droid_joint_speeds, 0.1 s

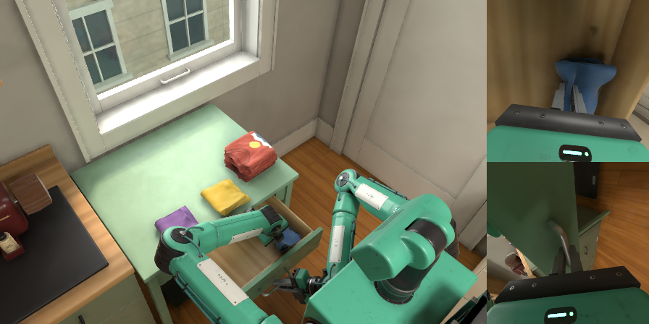R joints 61 21 -125 134 -20 -91 27, 346 9 672, 74 42 -52, -57 -1 -82, 10. L joints 89 7 -117 99 -102 47 97, 488 -106 664, 7 -28 -96, -1 -96 28, 13. Torso joints 488. Base. Camera -13 468 1912, 52 -43 -74, -64 -77 1

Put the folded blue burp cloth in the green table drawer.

[0.00, 0.00, 0.00, 0.00, 0.00, 0.00, 0.00, 1.00, 0.00, 0.00, 0.00, 0.00, 0.00, 0.00, 0.00, 0.94, 0.000, 0.000, 0.000, 0.00]
